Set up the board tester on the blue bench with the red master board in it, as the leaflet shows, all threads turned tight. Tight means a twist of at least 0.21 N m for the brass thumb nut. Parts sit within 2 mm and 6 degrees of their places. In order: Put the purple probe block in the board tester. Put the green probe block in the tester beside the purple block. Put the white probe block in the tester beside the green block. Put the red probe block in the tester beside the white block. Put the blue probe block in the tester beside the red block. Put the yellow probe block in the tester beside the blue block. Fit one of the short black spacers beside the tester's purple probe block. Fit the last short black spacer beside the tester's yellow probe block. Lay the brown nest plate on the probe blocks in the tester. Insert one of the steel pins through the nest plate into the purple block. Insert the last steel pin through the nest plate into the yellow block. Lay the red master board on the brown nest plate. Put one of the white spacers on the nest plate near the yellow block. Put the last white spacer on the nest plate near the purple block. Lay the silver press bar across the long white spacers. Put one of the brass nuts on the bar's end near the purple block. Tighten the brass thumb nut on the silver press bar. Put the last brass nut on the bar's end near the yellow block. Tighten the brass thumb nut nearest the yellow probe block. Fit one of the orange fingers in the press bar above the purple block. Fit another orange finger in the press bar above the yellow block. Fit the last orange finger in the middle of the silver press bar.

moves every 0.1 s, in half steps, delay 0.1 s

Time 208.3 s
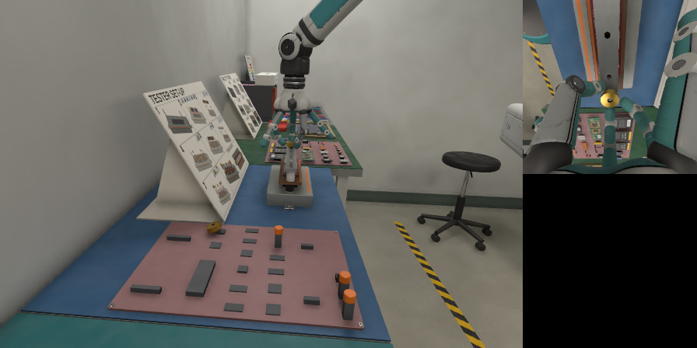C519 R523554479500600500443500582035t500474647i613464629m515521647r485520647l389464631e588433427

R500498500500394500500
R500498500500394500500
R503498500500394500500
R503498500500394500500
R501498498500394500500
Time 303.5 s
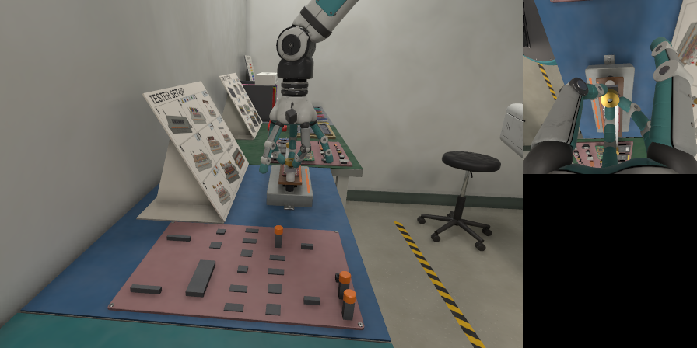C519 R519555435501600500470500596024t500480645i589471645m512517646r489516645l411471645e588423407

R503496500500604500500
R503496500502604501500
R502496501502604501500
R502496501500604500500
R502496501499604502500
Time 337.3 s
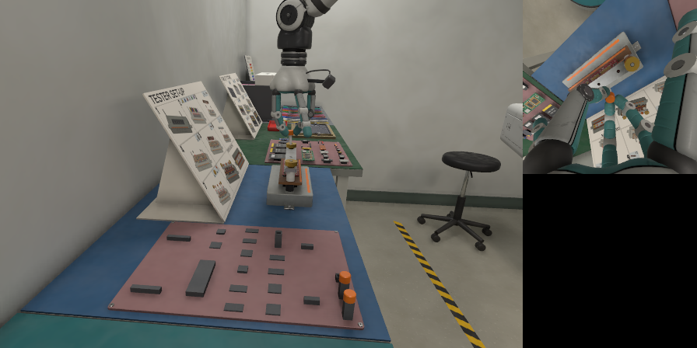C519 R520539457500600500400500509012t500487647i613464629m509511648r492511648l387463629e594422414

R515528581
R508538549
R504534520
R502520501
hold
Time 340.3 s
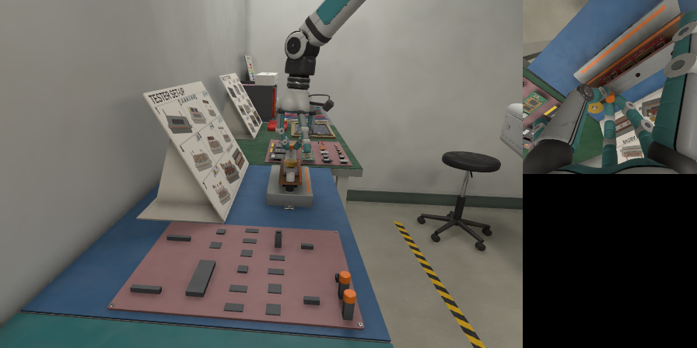C519 R522555471494600498401494509012t500487647i613464629m509511648r492511648l387463629e590429424

hold
hold
hold
Rt500495499m502503500r498503500
hold
hold
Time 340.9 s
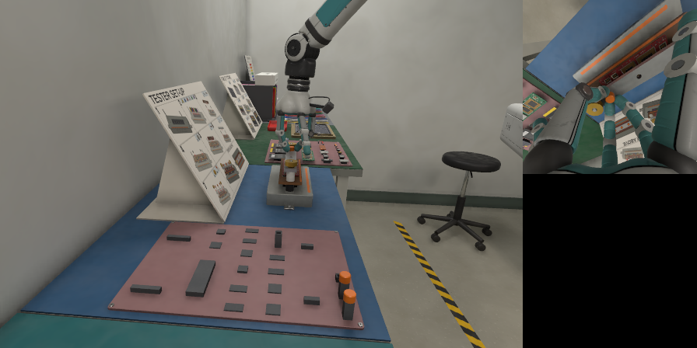C519 R522555471494600498401494509015t500484647i613464629m509512648r491512648l387463629e590430424

Rt500494500m502503500r498503500
Rt500496501m502503500r498503500
Rt500498500m502503500r498503500
hold
Rt500501500m501501499r500501499
Rm500500499r500500499
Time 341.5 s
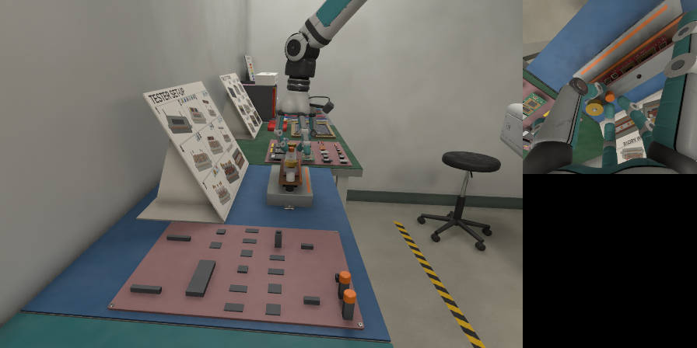C519 R522555471494600498401494509026t500479647i613464629m512517648r488517647l387463629e590430424

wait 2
R502480494
R503462484
R507456456
R507462424
R508480399501500498500
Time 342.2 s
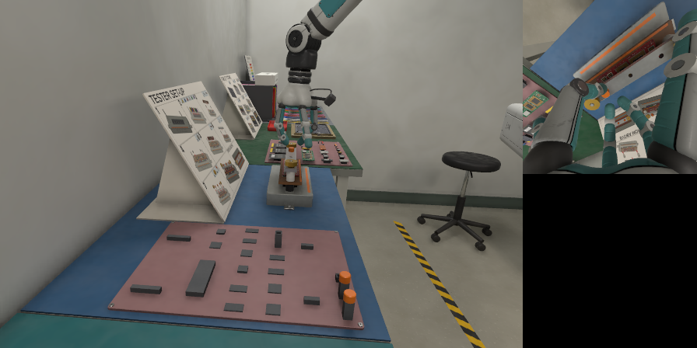C519 R523549467494600498401494509025t500479647i613464629m512517647r488516647l387463629e593425420

R511498386
R511508380500500497500
R511510380
R511510380500500497500
R512510379
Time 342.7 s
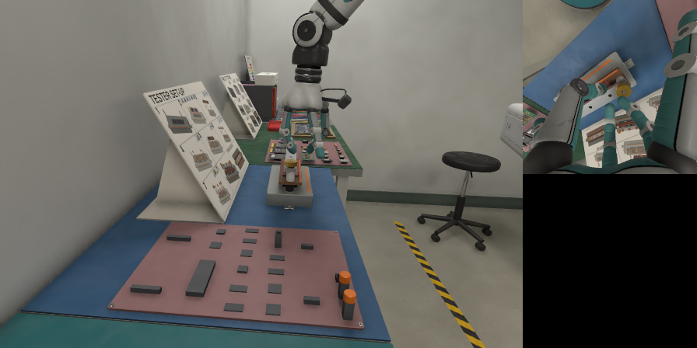C519 R525549436495600499401495509025t500479647i613464629m512517647r488516647l387463629e596417406

R512510379
R511510380498498499500
R511510380500498497500
R511508380
R512508381498500499500
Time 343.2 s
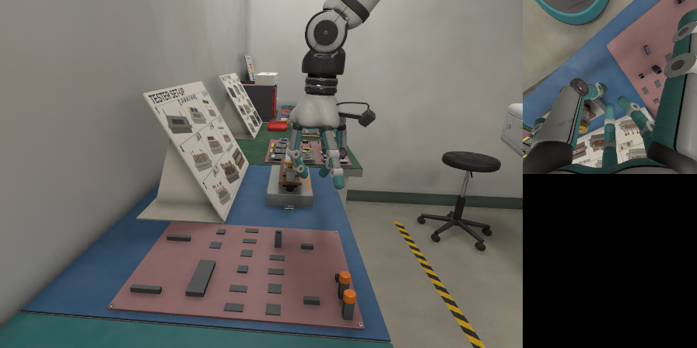C519 R527552403497600500400497508025t500479647i613464629m512517647r488516647l387463629e598414392

R512510381498500499500
R511510380498500499500
R510510382498500499500
R510512384498500499500
R510516387500500497500
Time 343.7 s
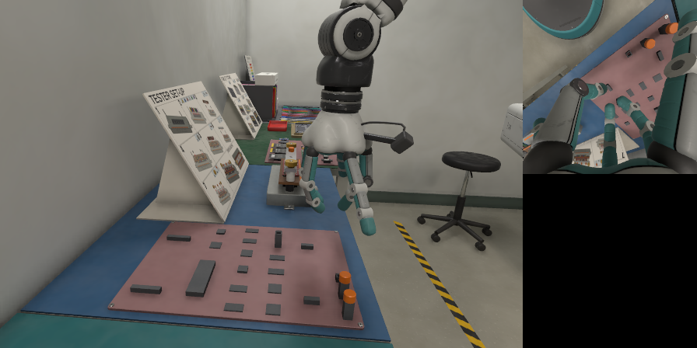C519 R530555367499600501400499508025t500479647i613464629m512517647r488516647l387463629e596415377

R508532404
R506546429
R506546460
R503536484
R501518498
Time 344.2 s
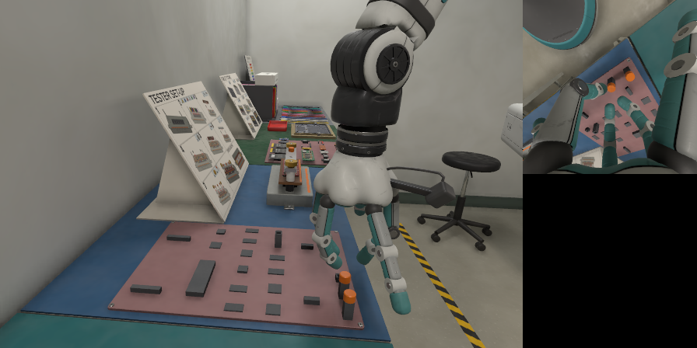C519 R532564348500600502400500509025t500479647i613464629m512517647r488516647l387463629e590421368

R502504501
hold
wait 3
R503498503
hold
hold
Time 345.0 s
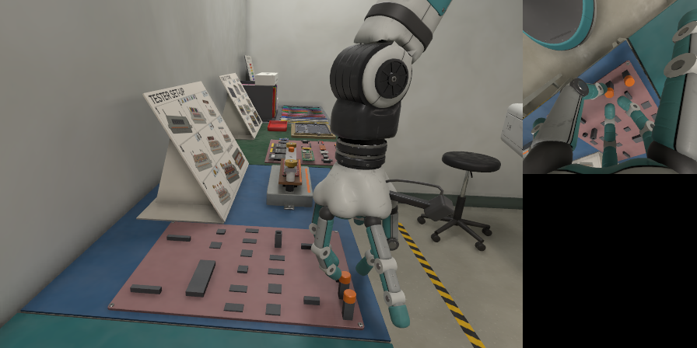C519 R532567348500600501400500508025t500479647i613464629m512517647r488516647l387463629e589422367

R502498501
hold
R502500501
R502512501
R502524501
R503518503
hold
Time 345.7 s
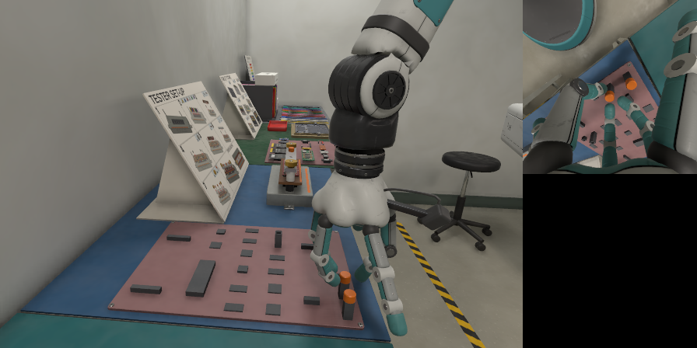C519 R532571348500600501400500508025t500479647i613464629m512517647r488516647l387463629e587424367

hold
R503498500
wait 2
Rt500505500m498497500r502497500
hold
Rt500505500m498497500
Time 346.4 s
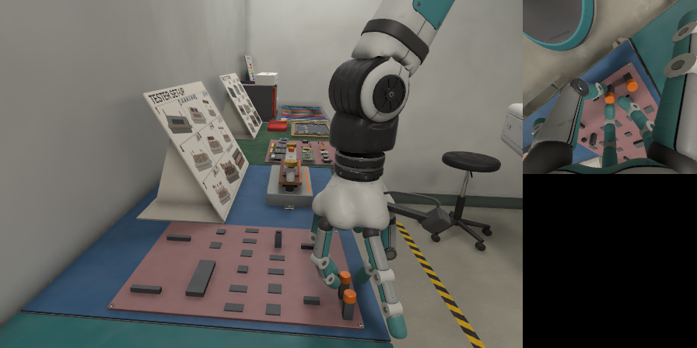C519 R532571348500600501400500508024t500480647i613464629m512516647r488516647l387463629e586424367

Rt500505500m498497500r502497500
Rm498497500r502497500
Rm497497500r502497500
Rt500504499m497497499r502497500
Rt500505498m496496498r503497499
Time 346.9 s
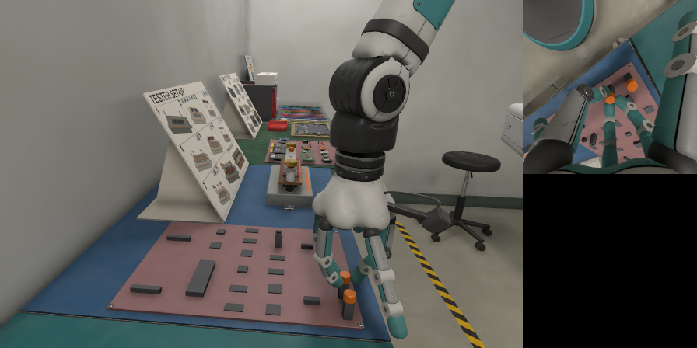C519 R532571348500600501400500508014t500486648i613464629m509512648r491513648l387463629e586424367

Rt500507497m495494497r503496499
Rt500507496m495494496r504495497
Rt500508495r505494496
hold
R502496501
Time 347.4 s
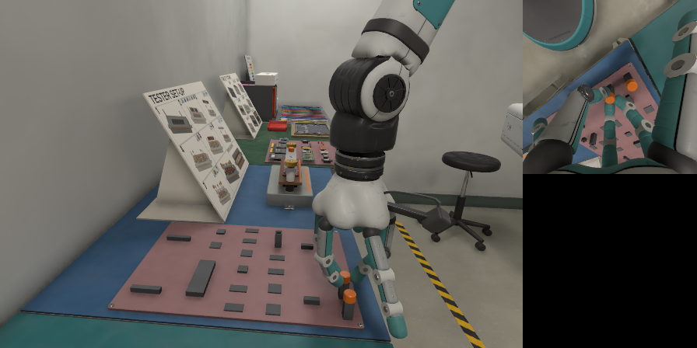C519 R532571348500600501400500508012t500487647i613464629m508511648r491512648l387463629e586424367

R502480501
R502460501
R504444501
R503434503
R498424517498500499500
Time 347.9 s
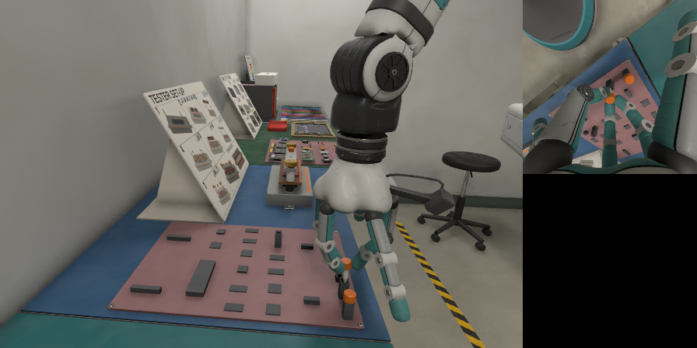C519 R532564348500600501400500508012t500487647i613464629m508511648r491512648l387463629e591420368

R496422539
R493440573
R489462604500500500500
R488476621
R485482624
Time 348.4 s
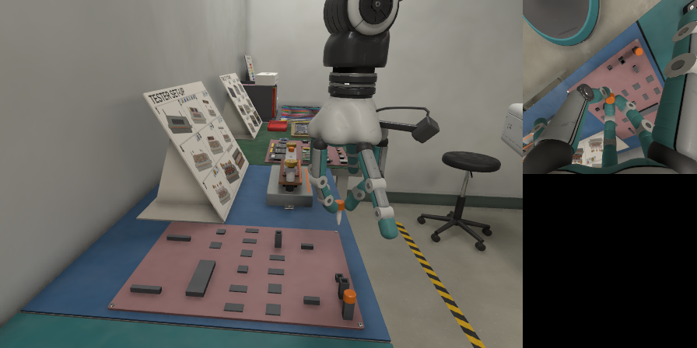C519 R529547366500600499400500508012t500487647i613464629m508511648r491512648l387463629e601412380

R485484624
R485484627
R487484629
R485484627
R485484627
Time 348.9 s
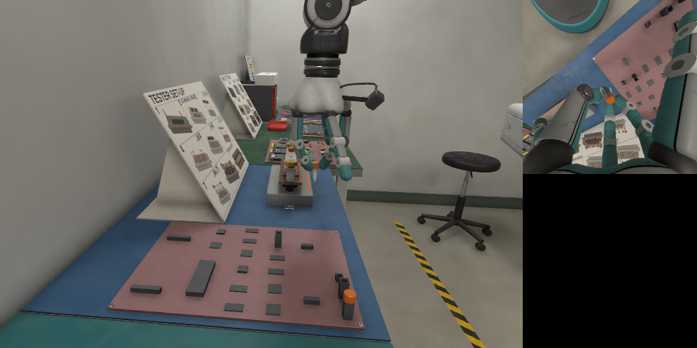C519 R526543397500600499400500508012t500487647i613464629m508511648r491512648l387463629e601412390

R485484627
R487486626
R485490622
R488508609
R491528590
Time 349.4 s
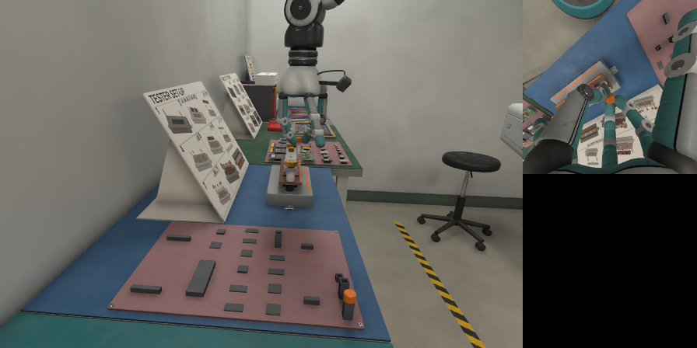C519 R521539433500600499400500508012t500487647i613464629m508511648r491512648l387463629e596417404

R496538554
R497536521
R500520503
R503506500
hold
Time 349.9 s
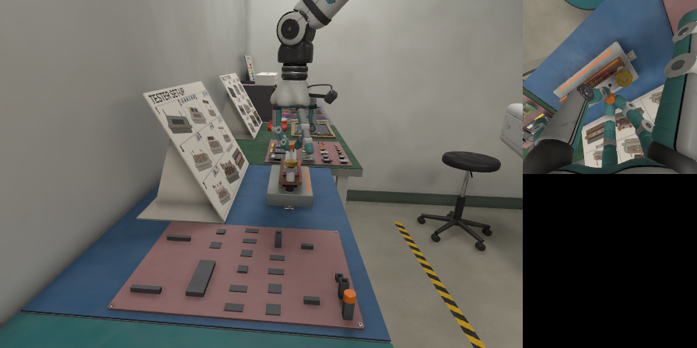C519 R519547443500600500400500508012t500487647i613464629m508511648r491512648l387463629e592421409

hold
R503502500503500505500
R504508498506500511500
R504506498505500510500
R503504500
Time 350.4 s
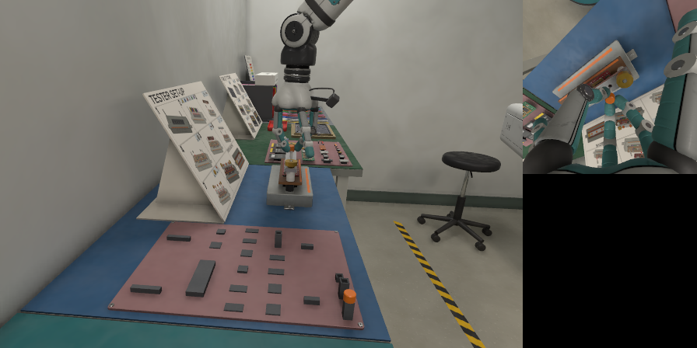C519 R520549443496600503400496508012t500487647i613464629m508511648r491512648l387463629e593420408

R502504501
R502504501
R503504500
R503506500
R503510500
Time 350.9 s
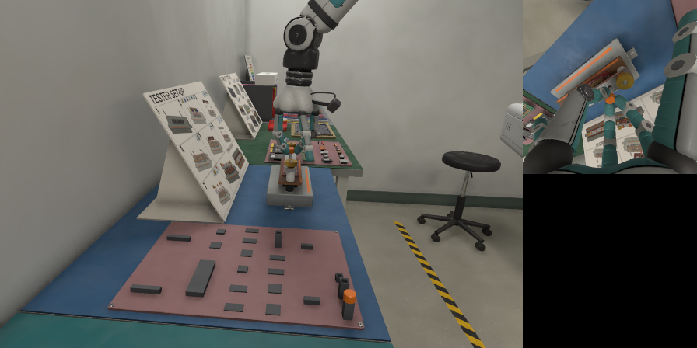C519 R520550443495600503400495508012t500487647i613464629m508511648r491512648l387463629e593421408

R502514501
R503516500
R503516500
R503512500
R502506501
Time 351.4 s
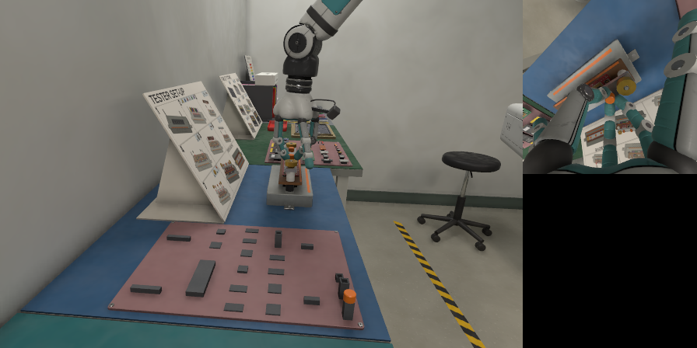C519 R520554443495600503400495508012t500487647i613464629m508511648r491512648l387463629e591422409

R502502501
hold
hold
hold
Rt500495500m502503500r498503500
hold
